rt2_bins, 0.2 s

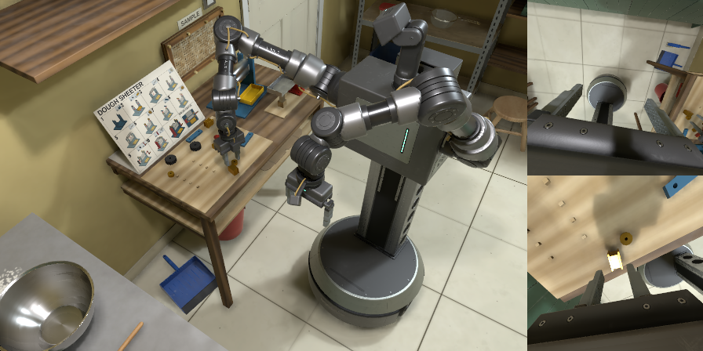R 361 -478 89, 0 0 -100, -99 16 0, 41. L 528 8 329, 0 0 -100, 0 -100 0, 110. Base. Camera 1096 406 1213, -49 -48 -73, -66 75 -5

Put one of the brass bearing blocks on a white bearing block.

0 127 127 110 128 128 128 160 128 128 128 128 128 128 0 128 128 128
